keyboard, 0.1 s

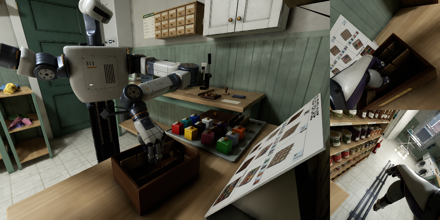R -495 21 318, 0 100 0, -57 0 -82, 96, tips 15 -12 123, 21 106 124, 4 106 125, -13 107 122, -28 104 102. L -50 319 432, 9 100 2, -60 4 80, 3, tips 15 -37 125, 24 -55 126, 6 -56 126, -10 -42 57, -22 -41 52. Base. Camera 376, 0 32 95, 100 1 0

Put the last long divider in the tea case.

L> z13 thumb 0 1 0 index 0 -1 0 middle 0 -2 0 ring 0 0 1 little -1 0 2
